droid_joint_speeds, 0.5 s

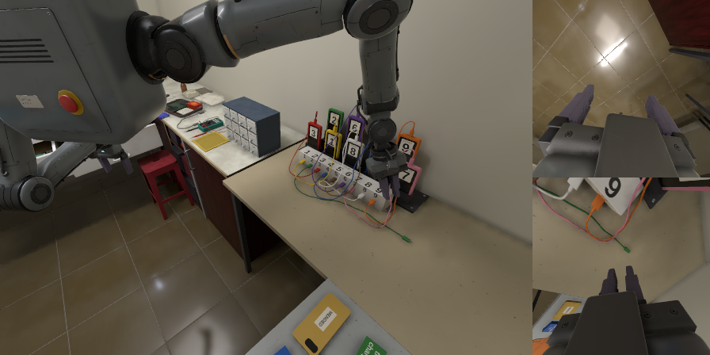R joints 6 106 -62 94 -45 -6 76, 149 -744 158, -20 -32 -93, 26 -93 26, 18. L joints -31 -2 8 129 15 -98 -22, 247 305 85, 0 0 -100, 0 -100 0, 94. Torso joints 488. Base. Camera -455 -503 672, 76 18 -62, 19 -98 -5

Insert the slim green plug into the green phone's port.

[-0.09, -0.54, 0.33, -0.58, -0.49, -0.39, -0.80, 0.80, 0.00, 0.00, 0.00, 0.00, 0.00, 0.00, 0.00, 0.00, 0.000, 0.000, 0.000, 0.000]
